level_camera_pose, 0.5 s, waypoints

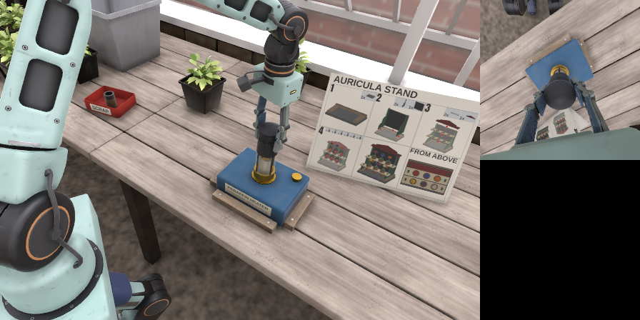R 96 487 610, 0 100 0, -65 0 76, 56. Base. Camera 697, 3 68 73, 100 -5 0
R524622403500600500435500576056 B500500500

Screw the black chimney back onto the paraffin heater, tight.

R524622403500600500435500576068
